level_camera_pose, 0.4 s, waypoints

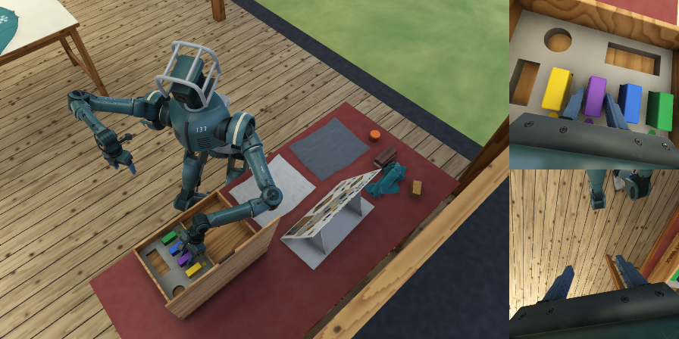R -609 1294 907, 1 100 -1, 94 -1 -34, 76. L -329 1439 553, -39 86 -32, -64 0 77, 37. Base. Camera 1485, -3 82 57, 100 3 0
R348823477501600499594499466076 L418860388461586468436500577037 B500500500

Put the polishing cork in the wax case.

L425845394461586468434499576037
